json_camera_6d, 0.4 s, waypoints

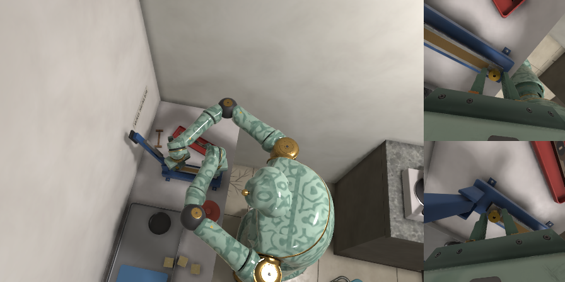R -163 119 1507, -9 43 90, 81 -50 32, 33. L 10 153 1494, -2 44 90, 99 -10 7, 33. Base. Camera 1494, 2 -44 -90
{"right": {"position": [-0.163, 0.119, 1.507], "rotation": [-0.584, -0.752, 0.306, 0.807, -0.497, 0.319], "gripper": 0.033}, "left": {"position": [0.010, 0.153, 1.494], "rotation": [-0.124, -0.890, 0.439, 0.992, -0.103, 0.072], "gripper": 0.033}, "base": [0.000, 0.000, 0.000]}

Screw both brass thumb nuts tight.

{"right": {"position": [-0.163, 0.119, 1.506], "rotation": [-0.678, -0.687, 0.262, 0.729, -0.583, 0.359], "gripper": 0.000}, "left": {"position": [0.010, 0.153, 1.494], "rotation": [-0.248, -0.871, 0.424, 0.968, -0.213, 0.129], "gripper": 0.000}, "base": [0.000, 0.000, 0.000]}
